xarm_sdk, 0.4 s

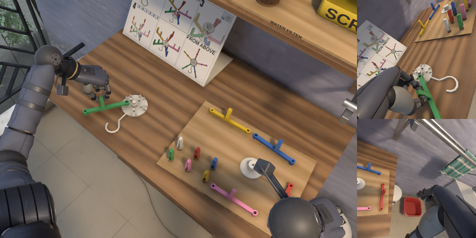R 561 29 282, 0 0 -100, 100 0 0, 96, tips 15 -12 123, 21 106 124, 4 106 125, -13 107 122, -28 104 102. L 297 655 78, 4 -1 -100, -99 12 -4, 0, tips 21 -34 124, 21 -58 125, 6 -38 69, -10 -40 66, -21 -39 60. Camera 226 -43 957, 26 49 -83, 91 -40 4
right.set_servo_cartesian([561.3, 28.8, 282.1, -180.0, 0.0, 90.0])
right.set_gripper_position(850)
right.move_thumb(15.0, -12.0, 123.1)
right.move_index(21.1, 105.6, 124.2)
right.move_middle(4.0, 106.3, 125.3)
right.move_ring(-12.5, 106.7, 121.6)
right.move_little(-28.1, 104.3, 102.2)
left.set_servo_cartesian([297.0, 654.8, 78.5, -177.9, -0.1, -97.2])
left.set_gripper_position(0)
left.move_thumb(21.4, -34.3, 124.1)
left.move_index(21.1, -57.7, 125.1)
left.move_middle(6.0, -37.7, 69.3)
left.move_ring(-10.0, -40.1, 65.9)
left.move_little(-21.0, -39.2, 59.6)

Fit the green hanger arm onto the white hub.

right.set_servo_cartesian([561.2, 28.7, 282.1, -180.0, 0.0, 89.9])
left.set_servo_cartesian([297.0, 654.8, 66.1, -177.8, -0.1, -97.1])
left.set_gripper_position(1)
left.move_thumb(21.8, -38.6, 122.8)
left.move_index(20.9, -54.7, 124.2)
left.move_middle(5.9, -37.5, 69.8)
left.move_ring(-10.1, -39.4, 66.5)
left.move_little(-20.7, -39.2, 59.6)
